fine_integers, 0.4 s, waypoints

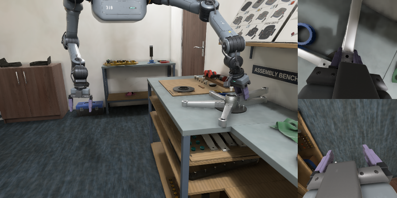R 175 -292 -11, 4 -11 -99, -21 -97 10, 94. L 503 535 61, -4 45 -89, 100 8 0, 34. Base. Camera 1268 -227 363, -91 29 -30, 31 95 -3
17452,-29165,-1094,30175,-3121,756,9400,50262,53482,6149,-18704,-20316,-4397,3399,0,0,0

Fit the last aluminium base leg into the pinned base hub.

17164,-29474,-1039,30154,-3116,729,9400,50012,53143,6043,-18700,-20266,-4404,2399,2,9,-1
